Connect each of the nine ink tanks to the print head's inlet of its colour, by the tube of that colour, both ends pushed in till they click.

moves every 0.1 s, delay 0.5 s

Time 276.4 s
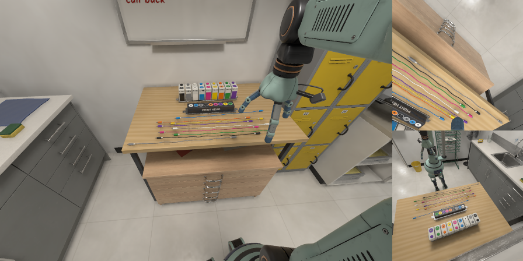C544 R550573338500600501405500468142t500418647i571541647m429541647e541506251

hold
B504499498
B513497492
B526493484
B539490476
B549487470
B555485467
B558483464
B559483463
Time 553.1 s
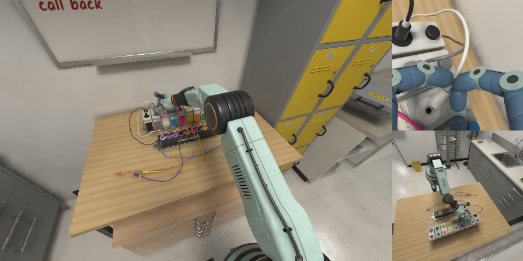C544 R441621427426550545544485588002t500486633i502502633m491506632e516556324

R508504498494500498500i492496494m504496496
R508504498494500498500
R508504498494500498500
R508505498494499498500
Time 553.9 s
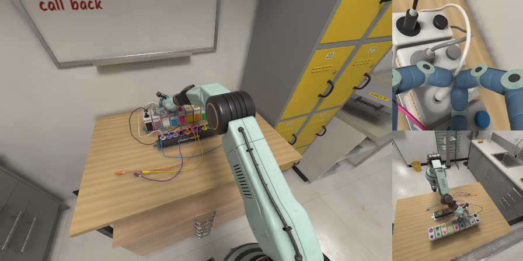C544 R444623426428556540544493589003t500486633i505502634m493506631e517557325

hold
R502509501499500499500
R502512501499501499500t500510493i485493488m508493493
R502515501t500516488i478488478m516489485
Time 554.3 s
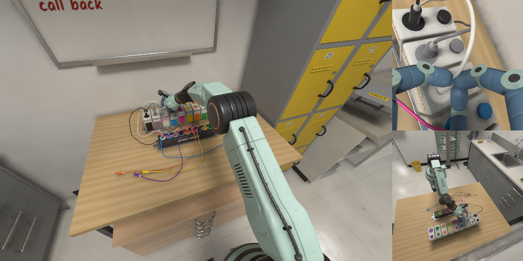C544 R446623426428560536544498590003t500486633i505502634m493506631e517557325

R501518501t500520484i474486471m520487479
R502521502
R502523502t500520485i474486472
R500521502i474486473
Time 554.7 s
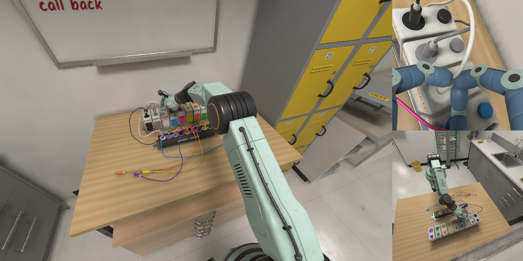C544 R446624426428560536544498590003t500485633i505502634m493506631e518557326

R500519502
R499511502
R499502503
R498500503
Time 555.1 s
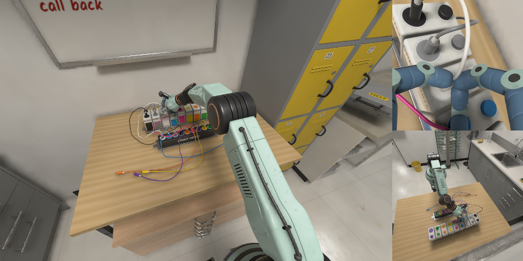C544 R447625426428559537545499590002t500486632i505501632m495505630e517558326

hold
hold
Ri475488475m520487479
hold
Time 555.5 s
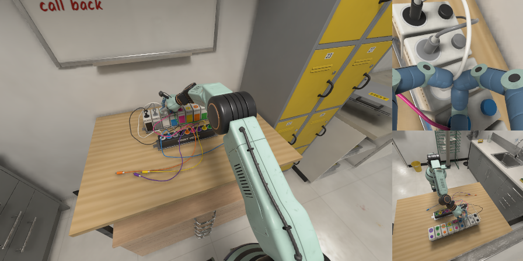C544 R447625426429560536545499590001t500486632i505501632m495505631e518558326

hold
R500502501
Ri476488476m520488480
Rt500512490i486493485m512492487
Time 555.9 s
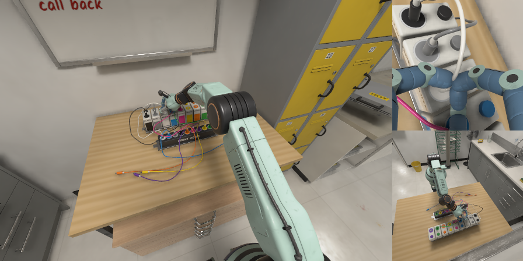C544 R447624426429561536544499590000t500487632i503500631m494504631e518558325

R500501501t500499498i504504497m497501498
R500500501t500491501i516511501m487507501
R501499500t500489502i518512502m487507503
R501496500t500490502i517510503m488506504
R502496499t500497500i507504501m492504502
R504492497501499499500i501501500m494503501
R506485493502497498500i499499500m499501500
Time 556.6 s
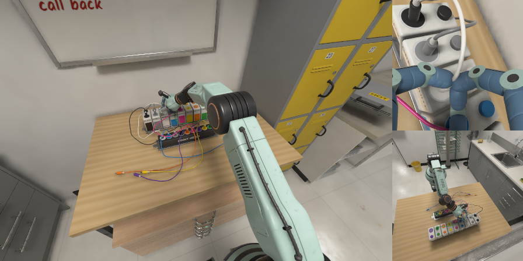C544 R447624425429561536544499590001t500487632i503500630m494505630e518557325

R506475486505493495500t500501500m501499500
R505466478509488491500m503499499
R499463467512482487500
R493467457513477484500m501499500
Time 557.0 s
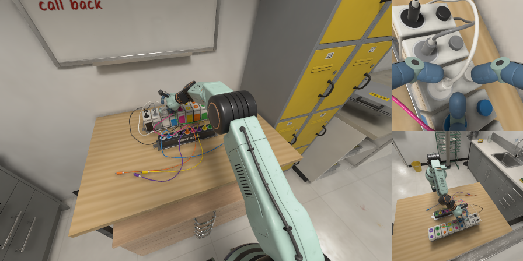C544 R447623425429561536544498590032t500476633i521512632m480512633e518557325

R486478448513474482500
R481490442512472482500
R479500440511470482500
R478506439510468481500
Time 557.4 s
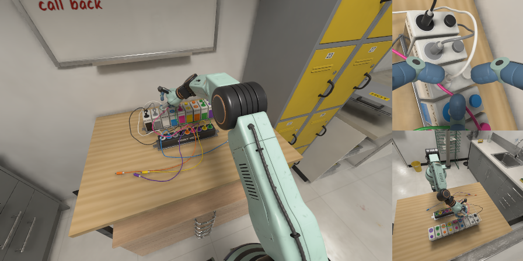C544 R450613419430563534534488593031t500477633i520512632m479512633e520547319

R477509438509467481500
R477512438509465482500
R478518440509465482500
R480524445508465482500
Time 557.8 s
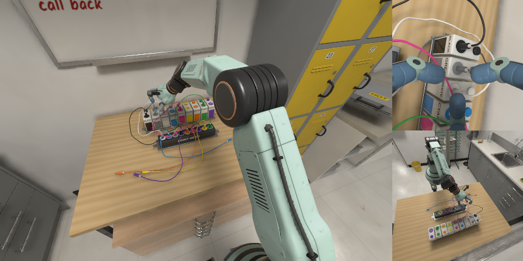C544 R445603397437574523492465593030t500477633i520512632m480511633e518533306

R482534451506464482500
R484543458506465482500
R486549467505468482500
R489550474504471483500
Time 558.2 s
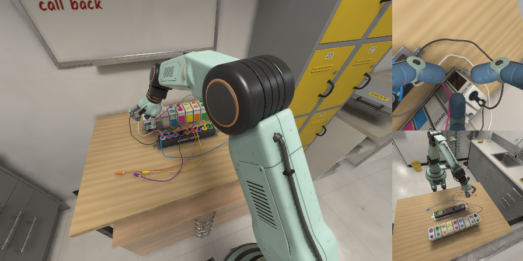C544 R435607370452587508440461570030t500477633i520511632m480511633e513528296

R492544481503477486500
R495534487502483490500
R497521492501490495500
R499512495501496498500
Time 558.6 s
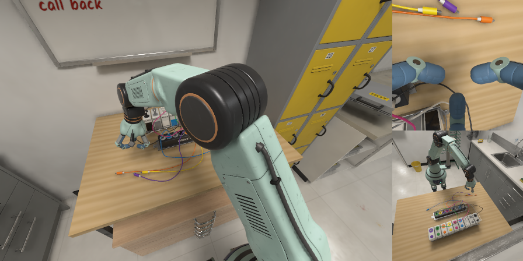C544 R428621348476597499405477523030t500477633i520511632m480511633e503530292

R500505498
R500501500500500500500
hold
hold
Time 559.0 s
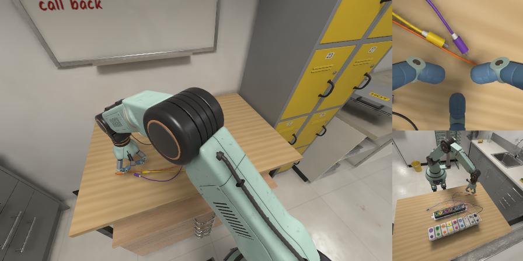C544 R425641339498600500401498486030t500477633i520511632m480511633e490540293

R504507499
R509515497
R512523496
R513527496
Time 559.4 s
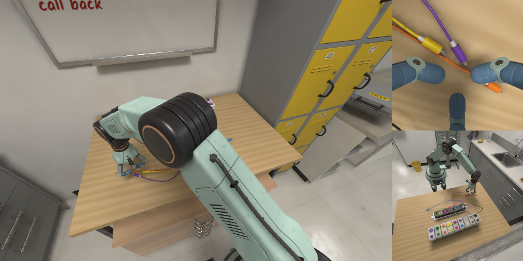C544 R424644338500600500402500482030t500477633i520511632m480511633e488542293

R508524497
R503518499t500506500i495497500m506497500
R501513500t500501499i498499499m502499499
R500508500t500502498i496498498m504498497
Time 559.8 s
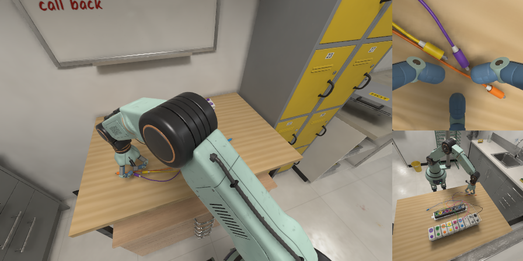C544 R426647337500600500402500482030t500477633i520511632m480511633e489542293

R500505500t500504500i496498500m505497500
R500503500t500508501m503498501
R500502500t500503501m498501501
R500502500499500499500t500504500i496498500
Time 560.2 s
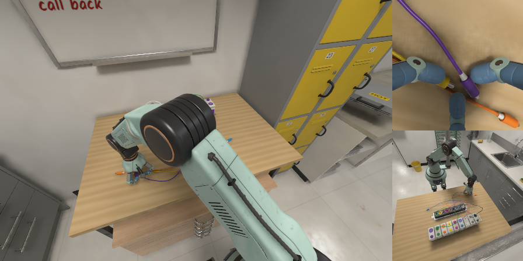C544 R430657336500600500402500482028t500478633i519511632m481511633e488544295

Rt500504500i496498500
R500501500500500500500i496498500
Rt500504500i501500500
Rt500505500i501500500
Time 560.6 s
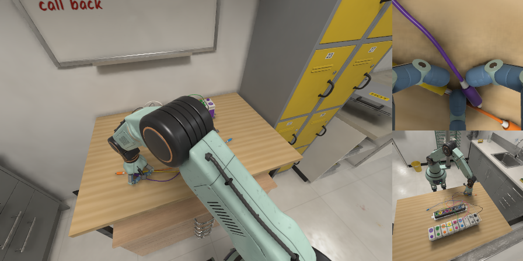C544 R430660336500600500402500482017t500484632i515509632m486508632e487545295

Rt500505500
Rt500505500
Rt500505500
Rt500505500
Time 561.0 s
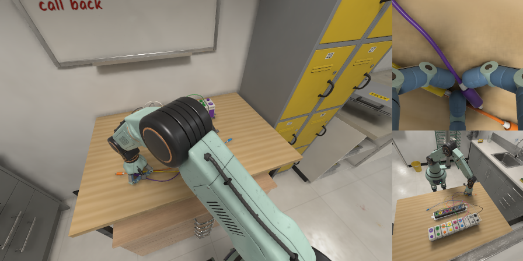C544 R430660336500600500402500482013t500488633i512507633m484509631e487545296

hold
Rt500502498i496497498m502499500
Rt500504497i493495496m506497498
Rt500505496i492494495m507496497
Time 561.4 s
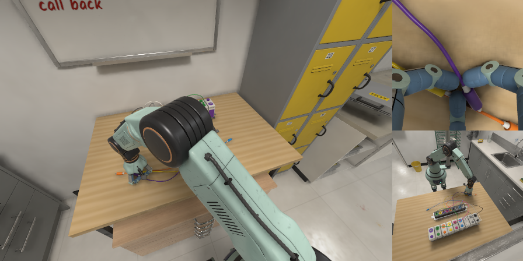C544 R430660336500600500402500482010t500494633i513508633m484509631e487545296

hold
Ri493494495
Rt500503498i495495497m501500500
Rt500502499i497496498m499501501
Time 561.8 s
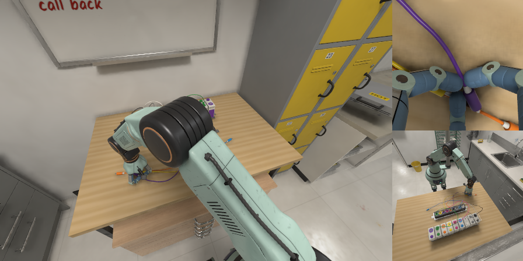C544 R430660336500600500402500482008t500497633i512509633m484509631e487545296

Ri496496498
Rt500503498
R500500500i495495497m501500500
R500495500
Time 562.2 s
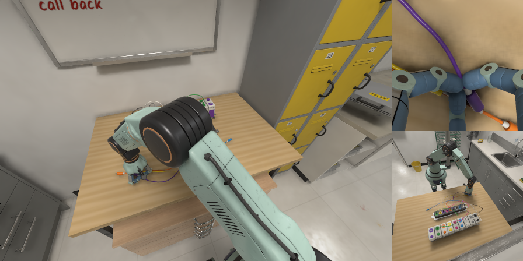C544 R430660336500600500402500482002t500498632i510508632m489506629e487545296

R500489500i496496497
R502482500i496496498m500501501
R505477500
R512472500t500503498
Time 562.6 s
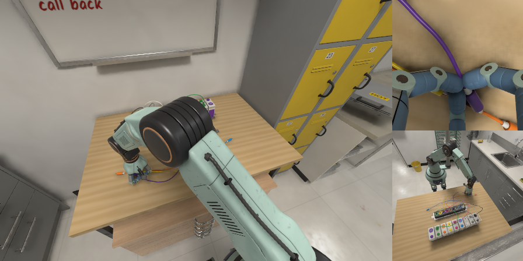C544 R430660336500600500402500482003t500498632i510508632m488506630e487545296

R517471500
R516476500
R512483500
R506492500m501500500
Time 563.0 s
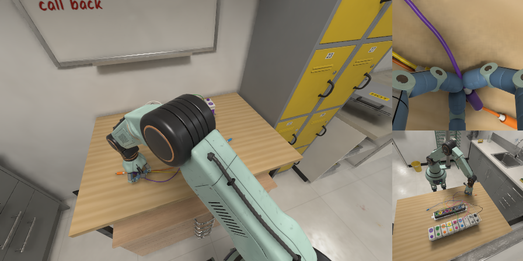C544 R430656336500600500402500482003t500498633i510508633m488506630e488543295

hold
hold
R503499505500501500500
R508497512500504501500
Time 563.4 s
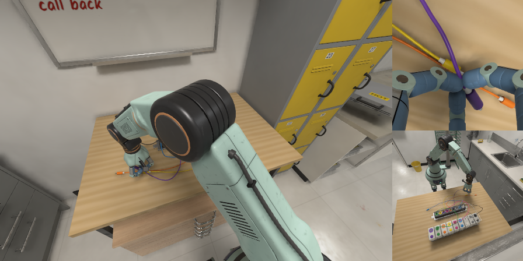C544 R436644336500600500402500483003t500498633i510508633m488506631e495535292

R513494521499510502500
R518492527498517504500
R520490531498524506500
R521489532497529507500
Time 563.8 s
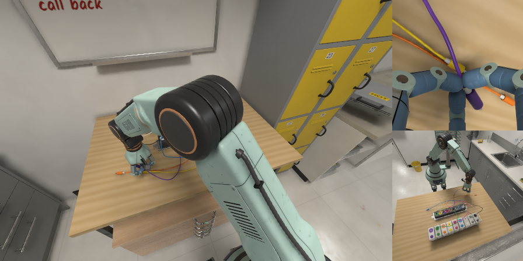C544 R438642336500600500402500483003t500498633i510508633m488506631e497533291

R521488531497532508500i495496497
R521486531497533508500t500504497i495495496m502500499
R521485530497533508500t500505497i494495496m502499499
R522485531497533509500i493494495m503499498
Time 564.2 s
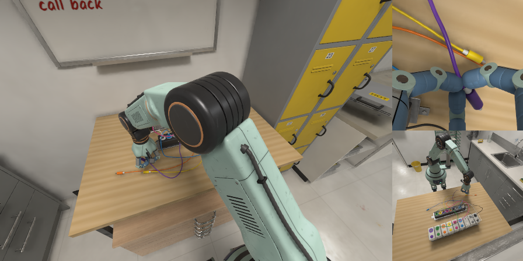C544 R443639344497600499400497498003t500498633i510508633m488506631e501533294

R522484532496533510500t500506496i492494495m504499498
R521484532496532510500i492493494m504498497
R521484532496532510500
R522484532495532510500
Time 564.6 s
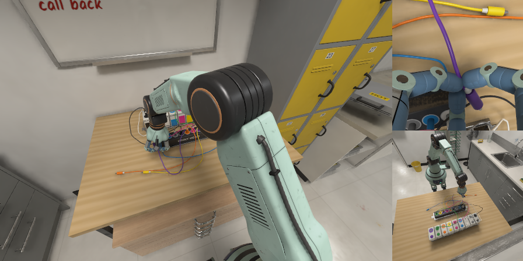C544 R452634358484599498411486544003t500498633i510508633m488506631e509531298

R523484532495532511500
R522484532495531512500t500506496
R522484533495531512500
R522484533494531513500
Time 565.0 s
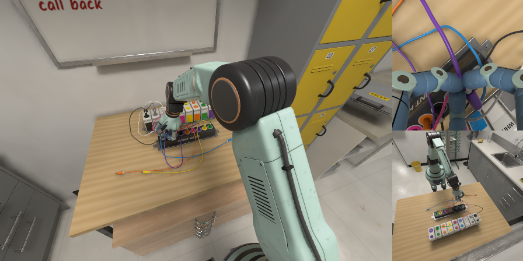C544 R461627372470595504446480582002t500498633i510508633m490506630e517529301

R523484533494530514500i491493494
R524484535494530515500
R524486535494530515500
R524488536493529516500
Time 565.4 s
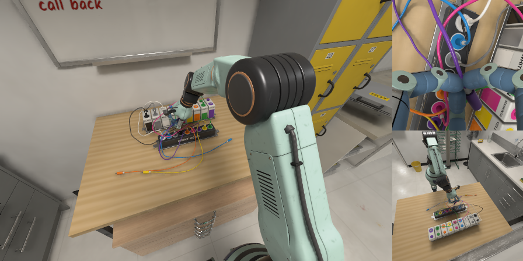C544 R471619387458590514495482598002t500498633i510508633m490505630e524528303

R525490536493528517500
R526492538493528518500
R527493538492528518500
R527495538492527519500
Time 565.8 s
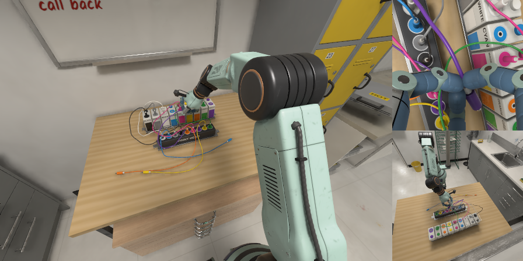C544 R481612402450582527542496590001t500499633i510508633m490505630e530529306

R527496539493527520500
R527497539493526521500
R527500539493525522500
R526506538492524523500
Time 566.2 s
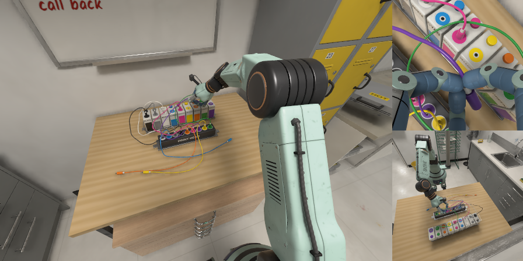C544 R492607419445572542575521563001t500499633i510508633m490505630e535533311

R521515533492521522500
R516524527492518519500
R509528518493513514500
R503528511495508509500
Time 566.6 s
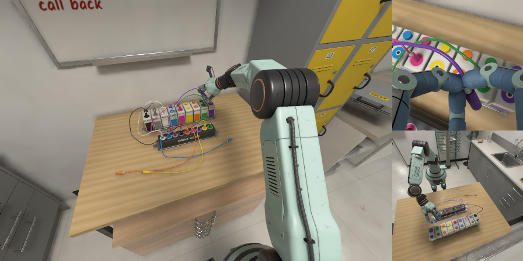C544 R504605436444561556582551526001t500499633i510508633m490505630e541540318

R500521505498504505500i492493495m503499499
R500513502t500504497i494495496m501500500
R500505500t500503498i495495497m500501501
hold
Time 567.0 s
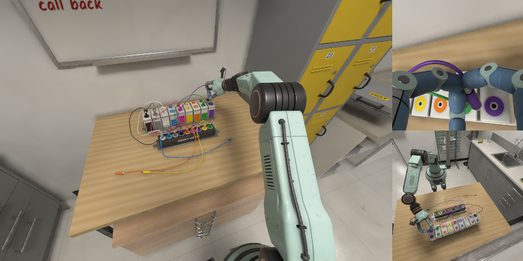C544 R514610451445552566564577493001t500499633i510508633m490506630e545552327

hold
hold
Rt500504497
hold
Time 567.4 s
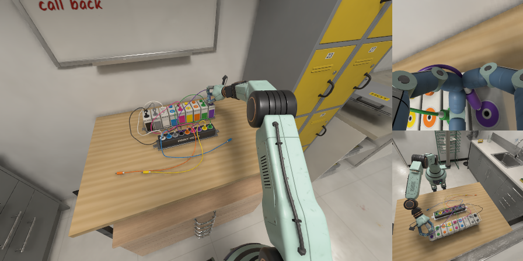C544 R515620454446550568556582485002t500499633i510508633m490506630e545558330

R501501499
R502502498
R503503497
R503505498
R502506499
R501507500
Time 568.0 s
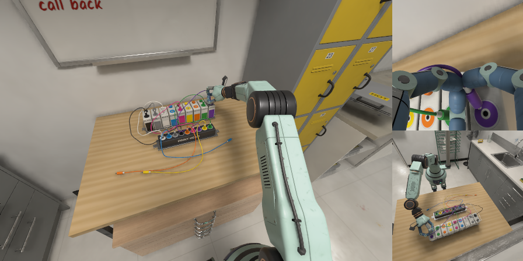C544 R515620454446550568556582485002t500498634i510508634m489506631e545558330

R500507499500500499500
R500506496499500496500
R500505493498500494500i494496496m501501500
R500505492499500494500i492497495m502500499
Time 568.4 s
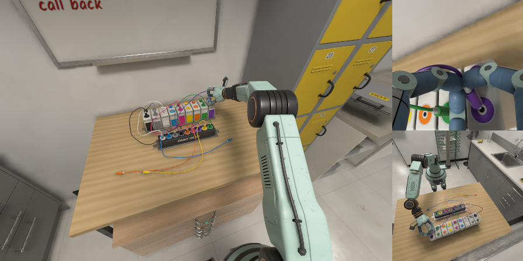C544 R516621453446549568556582485002t500498634i510508634m489506631e546558330

R500505492499500494500t500506496
R500505492498500494500i490498494m503499498
R500505492498500494500t500507495
R500506493498500494500
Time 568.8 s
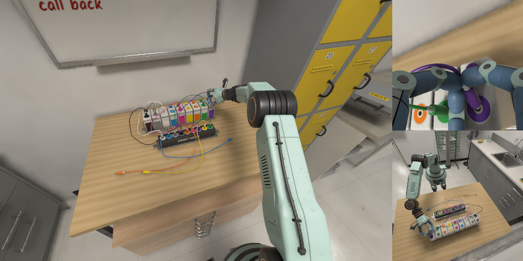C544 R516623453447551568558580485003t500497634i512506634m489505631e545558330

R500507495499500495500
hold
hold
hold
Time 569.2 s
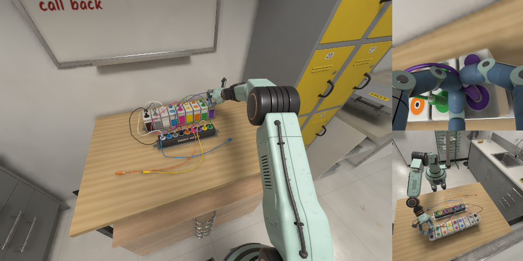C544 R516623450452556568565574484003t500497634i513503634m489505631e544554328

R501506502498500500500t500508494i488497493m504498497
R501507503497500500500t500514489i481493486m512494491
R501509502
R501512501t500511492i484494490m508496495
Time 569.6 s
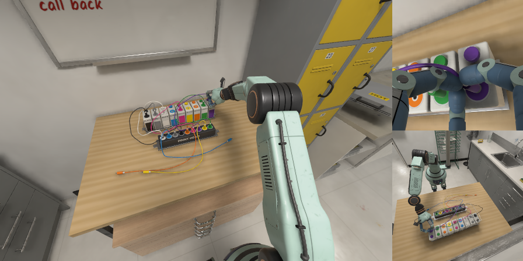C544 R516623448456559567569570484002t500497633i513503633m490505630e543551326

R501515500t500508495i488496493m504498497
R501518500t500507496i490498495m501499499
R500518501t500506497i491499496m500501500
R500520501m501500500
